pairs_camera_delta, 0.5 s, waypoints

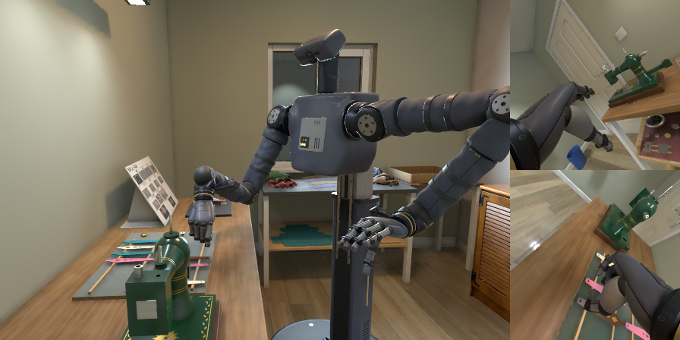R -145 232 1010, 1 99 17, 5 17 -98, 17, tips 17 24 106, 17 69 108, 7 44 74, -9 40 66, -21 40 59. L 225 195 724, -59 75 -28, 58 64 49, 96, tips 15 12 123, 21 -106 124, 4 -106 125, -13 -107 122, -28 -104 102. Base. Camera 459, -1 -99 -16

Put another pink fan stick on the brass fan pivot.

R: position x=-53 y=+20 z=-23 grip=-1 thumb thumb_x=+0 thumb_y=+0 thumb_z=+0 middle middle_x=+0 middle_y=+0 middle_z=+0 ring ring_x=+0 ring_y=+0 ring_z=+0 little little_x=+0 little_y=+0 little_z=+0 | L: position x=+0 y=+0 z=+0 | base forward=+0 left=+0 turn_left=+0.0
